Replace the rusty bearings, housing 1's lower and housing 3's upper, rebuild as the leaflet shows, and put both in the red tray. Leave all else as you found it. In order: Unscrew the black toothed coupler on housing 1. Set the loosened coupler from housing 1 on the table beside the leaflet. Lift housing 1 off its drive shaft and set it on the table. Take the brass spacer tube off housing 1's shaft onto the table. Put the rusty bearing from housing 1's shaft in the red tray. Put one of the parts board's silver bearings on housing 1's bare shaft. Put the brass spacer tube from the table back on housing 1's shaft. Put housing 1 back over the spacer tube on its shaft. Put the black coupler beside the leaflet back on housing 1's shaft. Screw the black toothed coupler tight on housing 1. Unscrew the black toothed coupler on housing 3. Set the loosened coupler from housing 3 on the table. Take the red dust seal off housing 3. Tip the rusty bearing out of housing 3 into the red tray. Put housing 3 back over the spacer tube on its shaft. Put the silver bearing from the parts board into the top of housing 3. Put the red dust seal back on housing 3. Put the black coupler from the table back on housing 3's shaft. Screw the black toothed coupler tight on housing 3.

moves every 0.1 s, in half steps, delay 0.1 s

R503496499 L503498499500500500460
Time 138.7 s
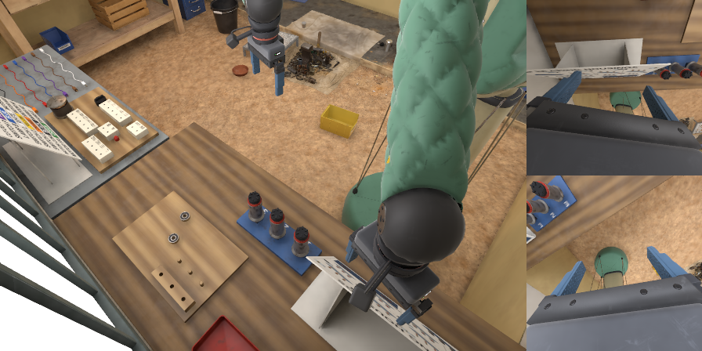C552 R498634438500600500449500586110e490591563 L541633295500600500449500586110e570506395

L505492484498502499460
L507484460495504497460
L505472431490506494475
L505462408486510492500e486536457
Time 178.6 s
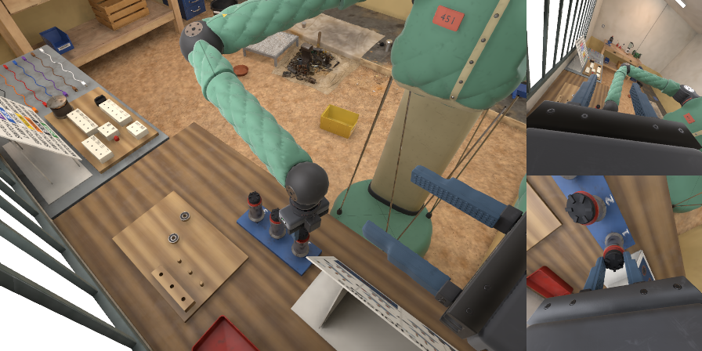C552 R517685347500600500581500559033e457611457 L527560291436510576572474564060e622647310

R503498500500392497500
R504498502499392498500e500478484
R504498502500392500500
R503498500500392500500
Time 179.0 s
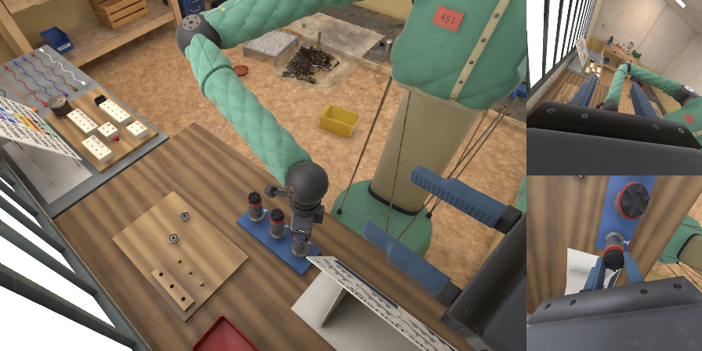C552 R517685347500600500502500600033e456604455 L527560291436510576572474564060e622647310

R503498500500392500500
R503498500500394500500
R503498500500392500500
R503498500500392500500
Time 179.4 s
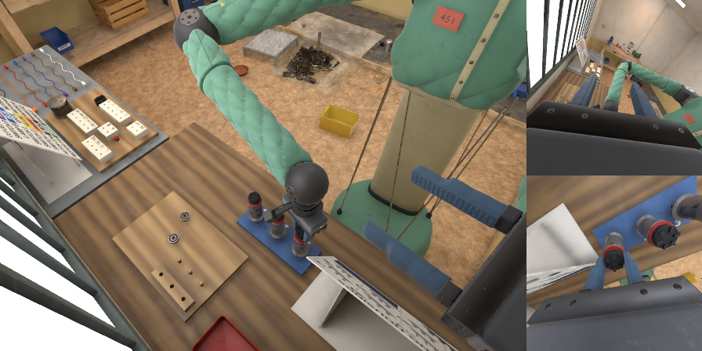C552 R517684347500600500428500570033e456600454 L527560291436510576572474564060e622647310

R503498500500392500500e501484486
R503498500499390498500
R504498502499394498500
R504496502500396500500
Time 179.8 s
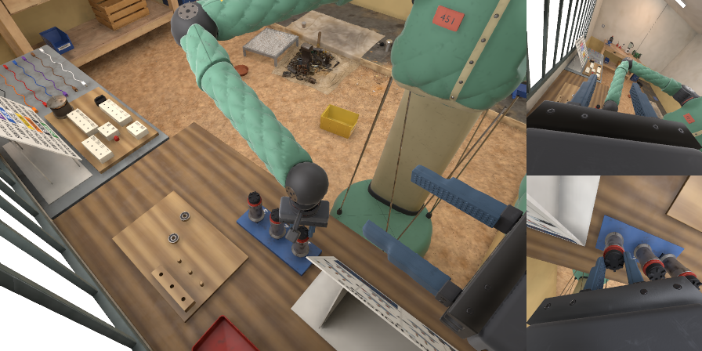C552 R517684347500600500400500507033e456597453 L527560291436510576572474564060e622647310

R503494500500430500500
R503492500500474500500
R503486500e502496490
R503480500e502494490
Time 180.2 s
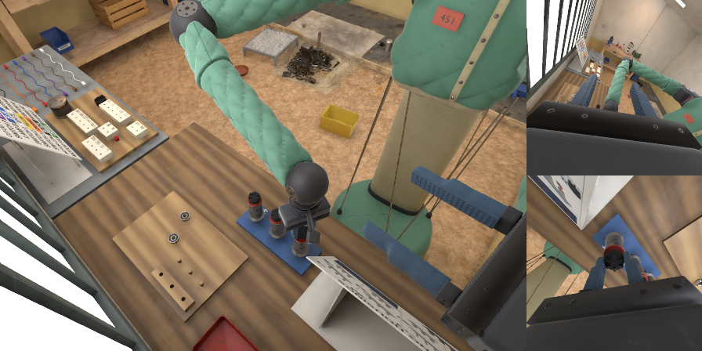C552 R517683347500600500406500466033e456594452 L527560291436510576572474564060e622647310

R503482500e501496494
R503490503
hold
R503496500
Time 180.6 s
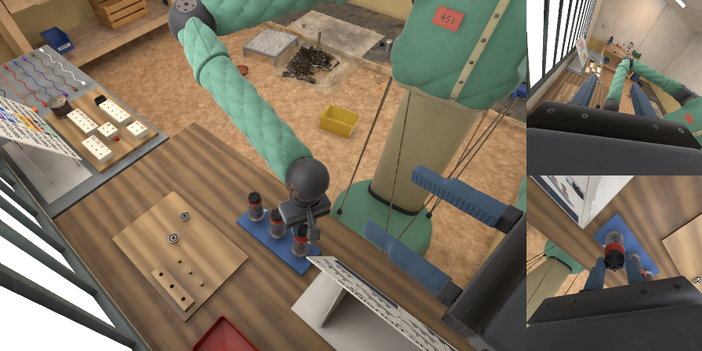C552 R517681347500600500406500466033e455593452 L527560291436510576572474564060e622647310

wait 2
R503494500
R506490501
R520484499498504501500
R540484495498510501500
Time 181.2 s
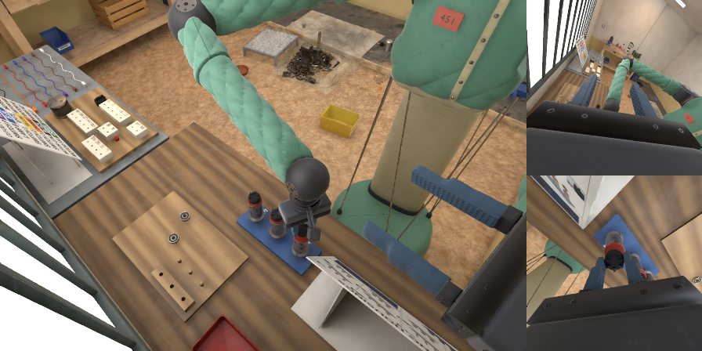C552 R518680347500600500406500467033e456592452 L527560291436510576572474564060e622647310

R569500489500518500500
R591524487502524499500
R599540485500530500500
R598548486500532500500
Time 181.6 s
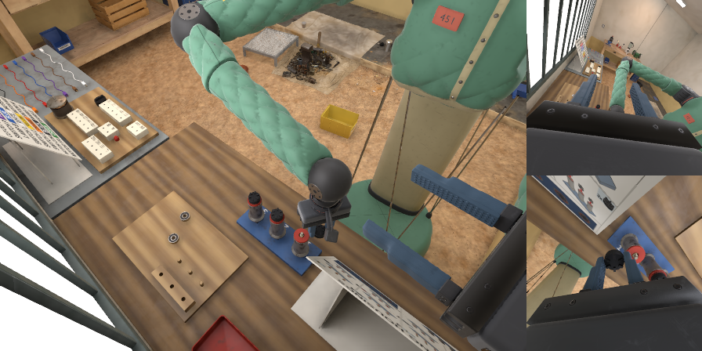C552 R530681345500600500402500478033e458595444 L527560291436510576572474564060e622647310

R593554487500534500500
R588558490500534500500e541558437
R578568490497532500500e542560444
R569578492497530500500
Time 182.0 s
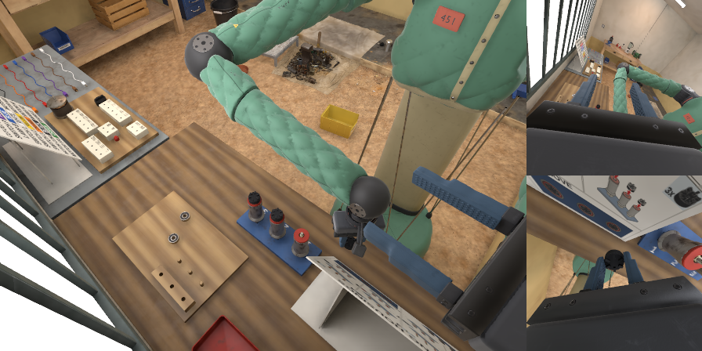C552 R550693342500600501400500504033e466606430 L527560290436510576572474564060e622647310

R549582496500526500500
R527578498500518500500
R513560500499510498500
R504536502
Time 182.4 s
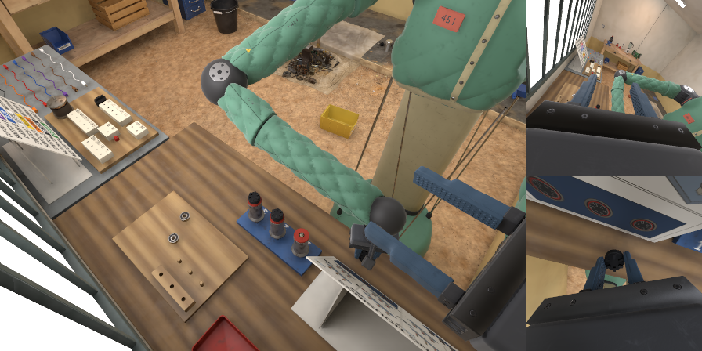C552 R561711340500600501403500522033e474619423 L527560290436510576572474564060e622647310

R500518503
R500510503
hold
R501500502
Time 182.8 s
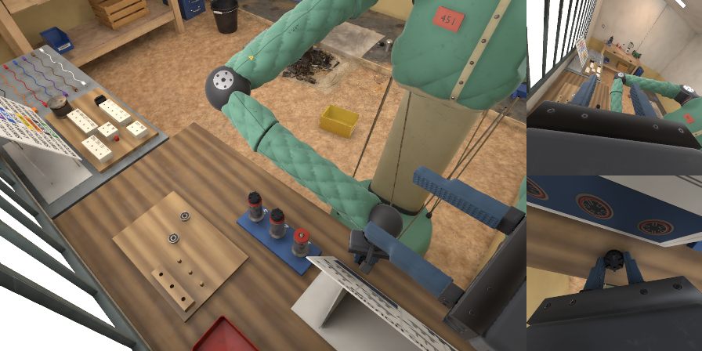C552 R562717340500600500403500524033e475623423 L527560290436510576572474564060e622647310

hold
hold
R501500502500500500514
hold
hold
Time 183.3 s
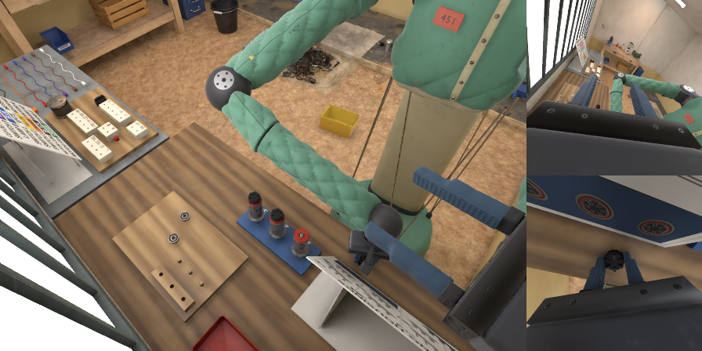C552 R562717340500600500403500524040e475623423 L527560290436510576572474564060e622647310

hold
R500482503
R500458503
R490436503500512500510
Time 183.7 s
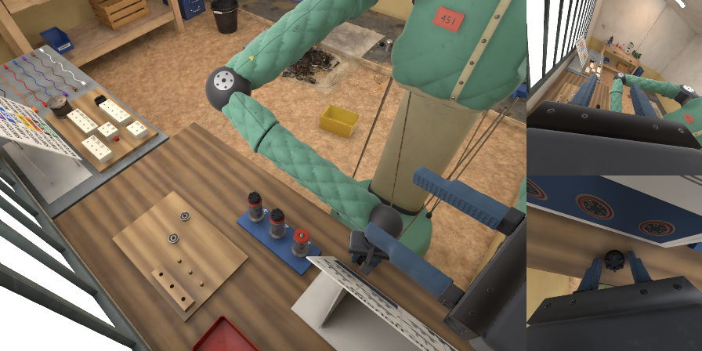C552 R562715340500600500403500524047e474621423 L527560290436510576572474564060e622647310

R470420507500536500500
R449416511500558500500
R436422514500570500500
R429432515500576500500
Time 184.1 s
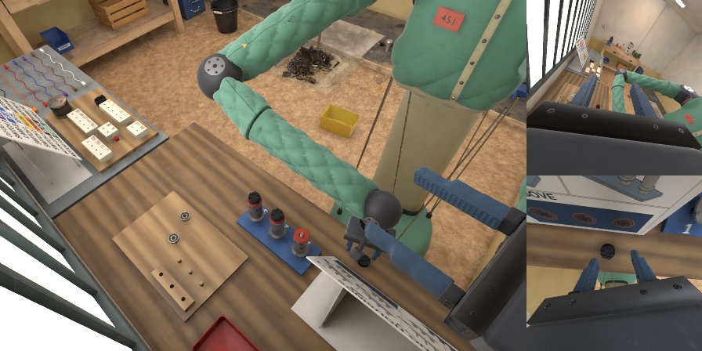C552 R556701341500600500412500547057e470616428 L527560290436510576572474564060e622647310

R431438513500580500500
R431442511500580500500
R429444512500578500500
R426446514501578502500
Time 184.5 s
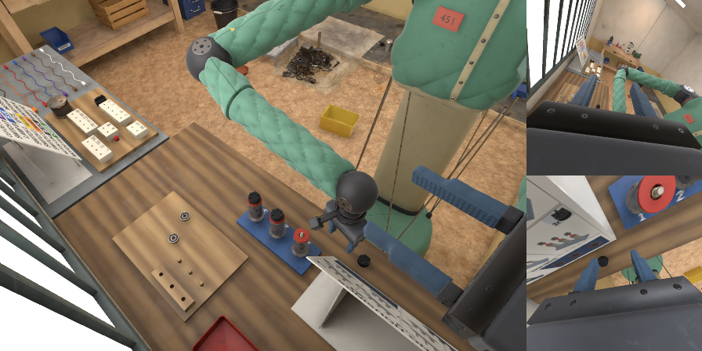C552 R538686344500600500460501592057e461611444 L527560290436510576572474564060e622647310

R422446515501576502500
R426460514500566500500
R436484511500550500500e488494536
R455504509500532500500
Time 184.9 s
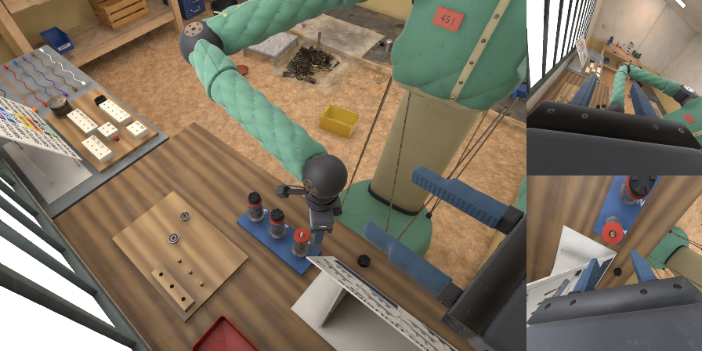C552 R521677347500600500512500599057e457608455 L527560291436510576572474564060e622647310

R480514504
R500516500
R504508499
R504502499
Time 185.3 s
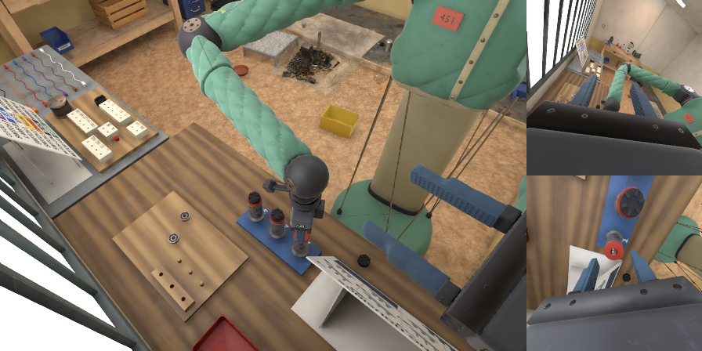C552 R517680347500600500521500598057e457609457 L527560291436510576572474564060e622647310

hold
hold
hold
R501520502500502500500
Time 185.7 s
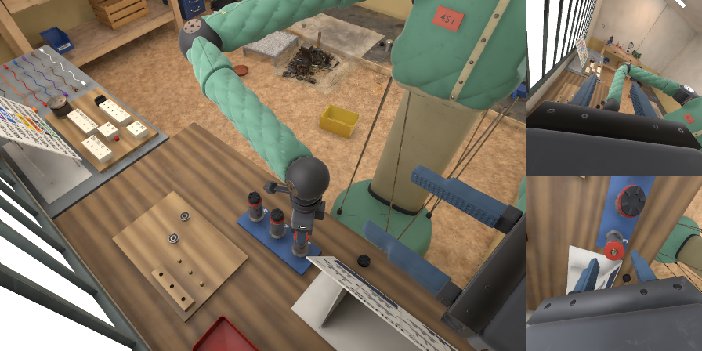C552 R517680347500600500521500598057e457609457 L527560291436510576572474564060e622647310

R501544502
R501552502
R501546502
R501534502
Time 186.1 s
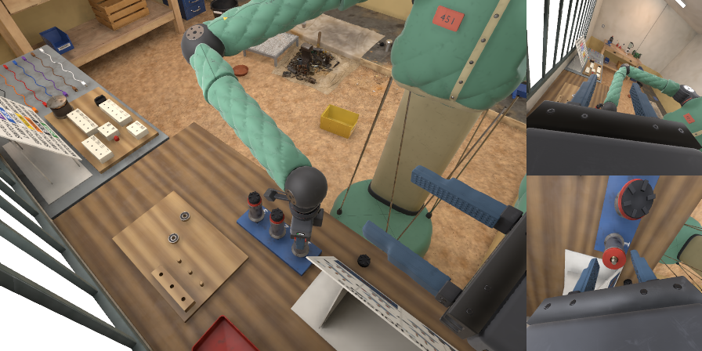C552 R517691347500600500522500598057e458614457 L527560291436510576572474564060e622647310

R504520502
R504508502
hold
hold
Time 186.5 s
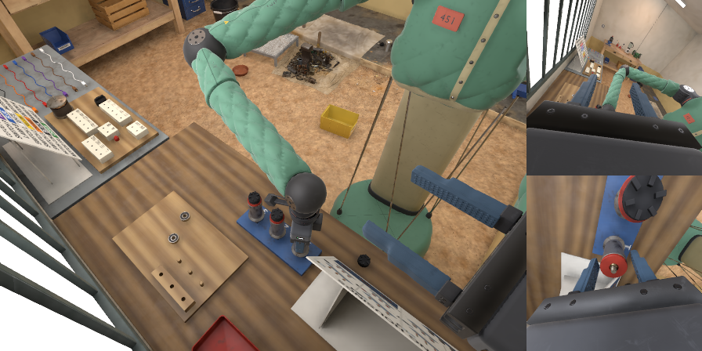C552 R517694347500600500522500598057e458616457 L527560291436510576572474564060e622647310

R503496500501500502460
R503496500501500502460
R503496500500500500460
R501498502500500500460
